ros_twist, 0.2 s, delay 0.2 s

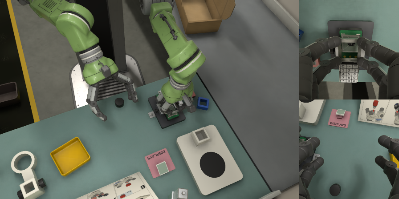R 517 -11 164, 66 23 -72, 33 -94 0, 87, tips 18 -52 146, 18 52 146, -18 52 146, -18 -52 146. L 521 173 77, 0 0 -100, 11 -99 0, 22, tips 18 18 145, 18 -20 146, -18 -20 146, -18 21 146. Base. Camera 843 -41 792, -45 18 -88, 29 96 5

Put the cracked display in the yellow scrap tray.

right_twist: {linear: {x: 0.007, y: 0.085, z: -0.031}, angular: {x: -0.02, y: 0.08, z: -0.10}}
right_gripper: {position: 0.056}
right_thumb: {thumb_x: 0.000, thumb_y: 0.006, thumb_z: 0.000}
right_index: {index_x: 0.000, index_y: -0.037, index_z: 0.000}
right_middle: {middle_x: 0.000, middle_y: -0.036, middle_z: 0.000}
right_ring: {ring_x: 0.000, ring_y: 0.037, ring_z: 0.000}
left_twist: {linear: {x: -0.067, y: 0.196, z: 0.009}, angular: {x: 0.00, y: 0.00, z: 0.00}}
left_gripper: {position: 0.008}
left_thumb: {thumb_x: 0.000, thumb_y: -0.005, thumb_z: -0.002}
left_index: {index_x: 0.000, index_y: 0.007, index_z: -0.012}
left_middle: {middle_x: 0.000, middle_y: 0.005, middle_z: -0.005}
left_ring: {ring_x: 0.000, ring_y: -0.005, ring_z: -0.005}
cmd_vel: {linear: {x: 0.000, y: 0.000}, angular: {z: 0.00}}
